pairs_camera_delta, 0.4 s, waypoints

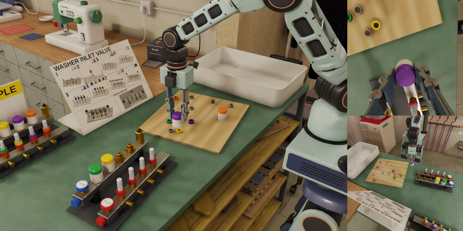R 14 -2 1156, 2 85 52, 86 25 -45, 36. Base. Camera 765, -1 -85 -52

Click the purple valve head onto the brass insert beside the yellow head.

position x=-124 y=+22 z=-72 rotation rx=-0.3 ry=-9.7 rz=-5.2 grip=-9 | base forward=+0 left=+0 turn_left=+0.0
